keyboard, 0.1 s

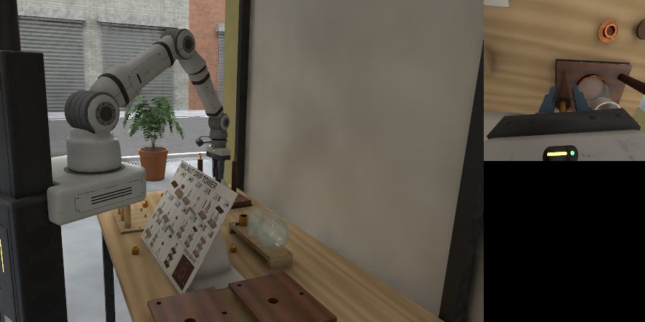R -85 424 1594, 0 100 0, -60 0 80, 31. Base. Camera 1293, 1 22 98, 100 -3 0

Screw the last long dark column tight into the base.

-
